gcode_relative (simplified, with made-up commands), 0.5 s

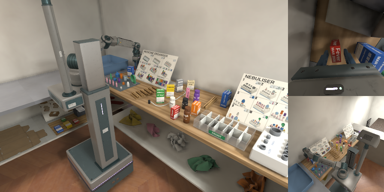R 193 -685 872, 0 0 -100, -40 92 0, 50. Base. Camera -1159 476 1450, 65 -60 -46, -69 -73 -2

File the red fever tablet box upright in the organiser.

G91 G1 X-0.4 Y-0.5 Z-2.3 A0.0 B0.0 C0.0 S26.1
